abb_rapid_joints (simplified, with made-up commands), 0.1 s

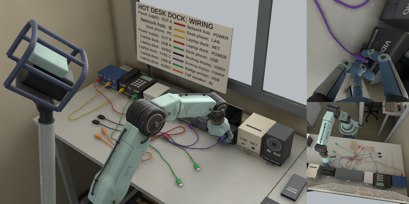R joints 10 21 81 11 48 -4, 625 -73 33, 30 6 -95, 94 -21 28, 29, tips 0 28 102, 17 10 147, -17 9 147. Torso joints 41. Base. Camera -501 -759 1179, 59 56 -58, 65 -76 -7
MoveAbsJ [9.7,21.1,80.6,11.2,48.1,-3.8], v10, fine, tool0;
g_MoveTo 28.6;
Set_thumb [0.0,28.4,102.3];
Set_index [16.6,9.9,146.6];
Set_middle [-16.8,9.3,146.8];
Set_torso [41.3];
Set_base [0.0,0.0,0.0];

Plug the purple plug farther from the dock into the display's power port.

g_MoveTo 8.1;
Set_thumb [0.0,28.4,101.7];
Set_index [8.6,4.9,146.6];
Set_middle [-8.8,5.3,146.8];
Set_base [0.0,0.1,0.0];
